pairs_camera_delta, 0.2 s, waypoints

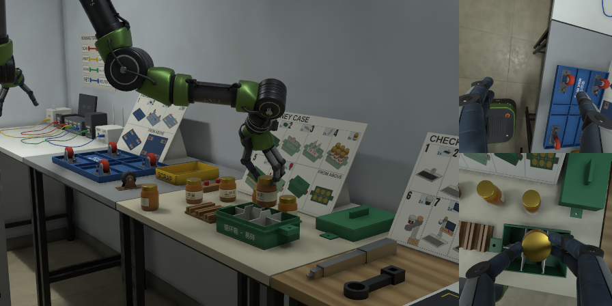R 94 61 1526, 23 87 43, 78 10 -62, 38, tips 0 -27 144, 12 28 146, -12 28 146. L -820 -177 2270, 2 91 42, 76 -29 58, 126, tips 0 75 145, 12 -74 147, -12 -74 147. Base. Camera 507, 0 -98 -19

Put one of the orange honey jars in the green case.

R: position x=-1 y=+11 z=+3 rotation rx=-1.0 ry=+0.0 rz=+0.0 grip=-15 thumb thumb_x=+0 thumb_y=+29 thumb_z=-12 index index_x=+0 index_y=-26 index_z=-9 middle middle_x=+0 middle_y=-26 middle_z=-9 | base forward=+0 left=+0 turn_left=+0.0
